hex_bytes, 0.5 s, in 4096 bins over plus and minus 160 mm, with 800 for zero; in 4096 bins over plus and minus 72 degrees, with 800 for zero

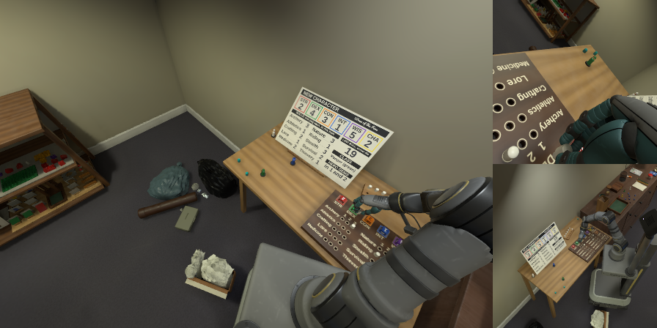R 417 641 273, 0 100 1, -79 -1 62, 6, tips 13 30 105, 20 49 106, 5 48 105. Base. Camera 1483, 0 80 61, 100 0 0

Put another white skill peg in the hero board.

9869129B67F97FB757FFF800800800800800800800800800800800800
